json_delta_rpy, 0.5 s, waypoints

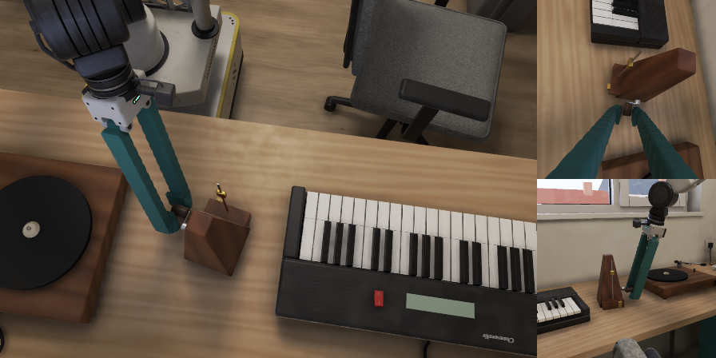R 618 314 50, 31 13 -94, 94 -19 28, 30. Camera 805 534 827, -34 -5 -94, -15 99 0

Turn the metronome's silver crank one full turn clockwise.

{"arm": {"position": {"x": 4.2, "y": -1.4, "z": -4.0}, "rotation": {"roll": -2.0, "pitch": -10.1, "yaw": 0.6}}}
